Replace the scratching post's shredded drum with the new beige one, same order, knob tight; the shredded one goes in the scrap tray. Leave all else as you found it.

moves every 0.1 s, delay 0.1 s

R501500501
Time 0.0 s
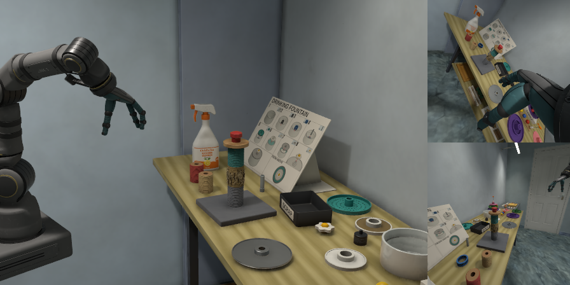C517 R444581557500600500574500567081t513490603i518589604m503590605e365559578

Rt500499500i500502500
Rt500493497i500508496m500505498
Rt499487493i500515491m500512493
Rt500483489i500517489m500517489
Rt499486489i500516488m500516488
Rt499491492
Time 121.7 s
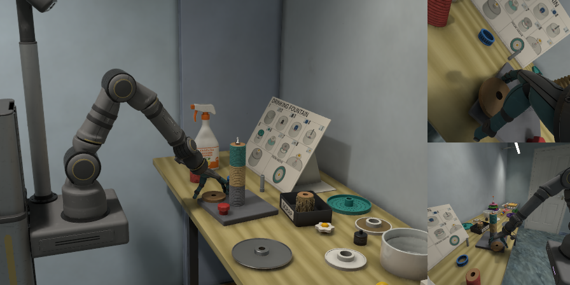C517 R497672669498600498588503547081t513478597i518598598m503600599e430567628

Rt499508504i501502499m500495503
Rt495513505i501502500m500494503
Rt493515504i500503499m500494502
Rt494515504m500495502
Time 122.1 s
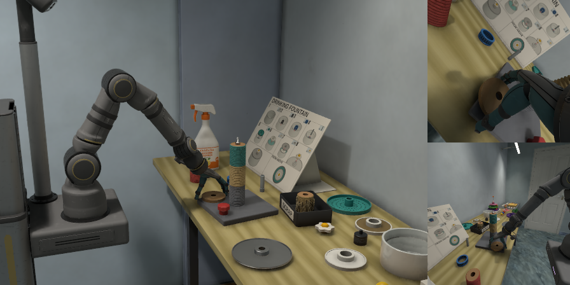C517 R497672669498600498588503547081t515486602i519599599m503595603e430567628

Rt497516503i500504498m500493502
Rt500515502m500493502
Rt500517502i500503498m500491502
Rt500518501
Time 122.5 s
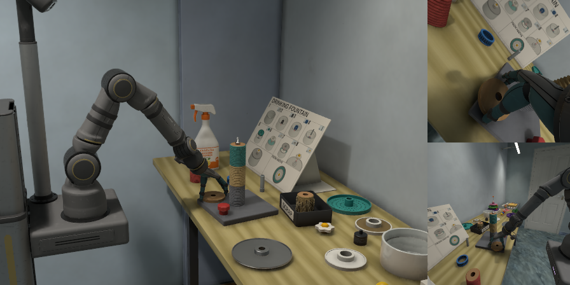C517 R497672669498600498588503547081t508501606i519604597m503592605e429567628

Rt499518501
Rt498518501
Rt498516501
Rm500487502
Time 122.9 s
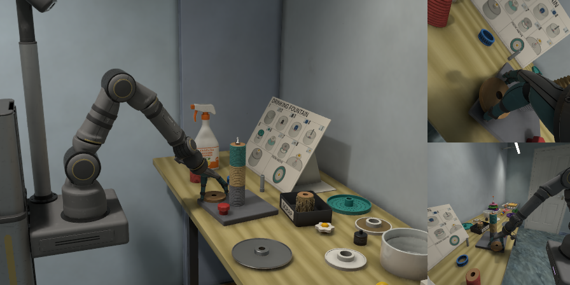C517 R497672669498600498588503547081t507505606i519605596m503595604e429567628

R501499499
R501492499
R501482499
R500466500500501500500
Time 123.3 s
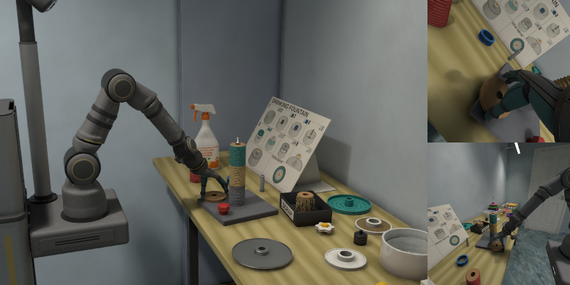C517 R497671669498600498588503547081t506506606i519605596m503596604e429567627

R500451500500502499500e481489470
R498440500500503500500e471487474
R497433500500503500500
R497430501
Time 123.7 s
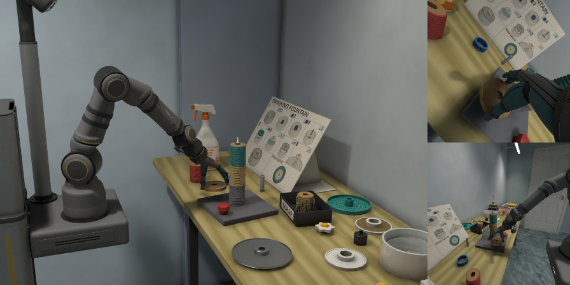C517 R497659669498600498589502546081t506506606i519605596m503596604e425564619

R496429501500502500500
R498429501500502500500
R500429499500503500500
R506430497501503501500
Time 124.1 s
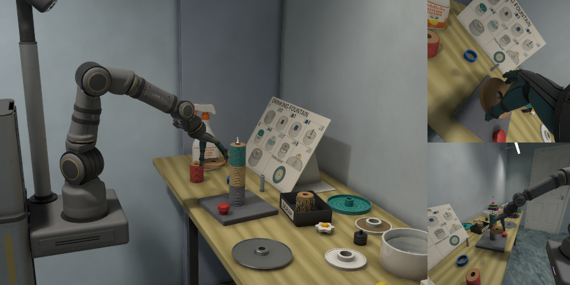C517 R496637669499600498590502543081t506506606i519605596m503596604e411560619

R512431493501504501500
R524438487501505501500
R534447481500505500500
R543465476500506500500
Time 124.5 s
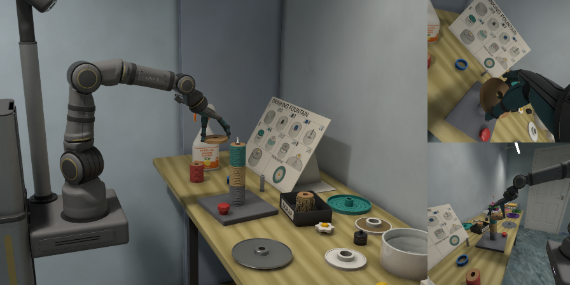C517 R498616668498600499592502540081t506506606i519605596m503596604e406560621

R547482474500505500500
R542497477500505500500
R533505482
R520506489
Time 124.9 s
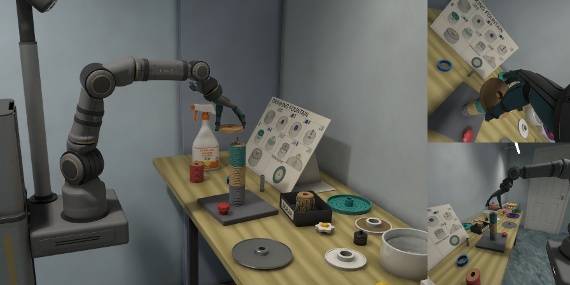C517 R511607661498600499594503534081t506506606i519605596m503596604e419562615

hold
hold
hold
hold
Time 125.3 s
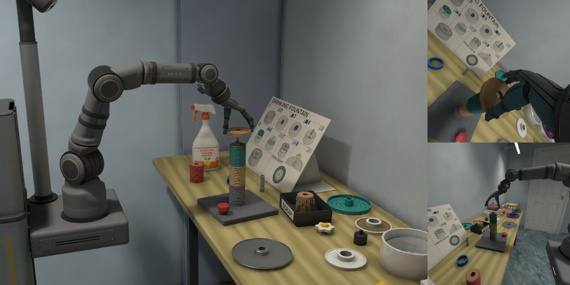C517 R516609658498600499594502533081t506506606i519605596m503596604e423563613

R500505500
R500510500
R500515500
R500516500
R500515500
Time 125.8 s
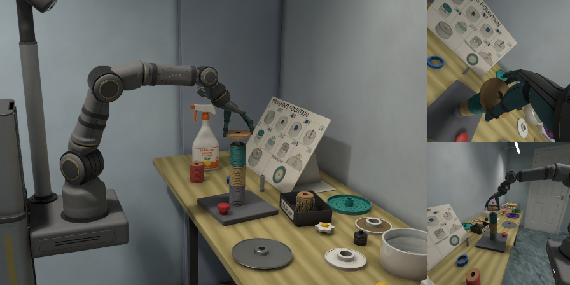C517 R516612658498600499594502533081t506506606i519605596m503596604e423563613

R500515500
R500514500
R500513500
R500510500
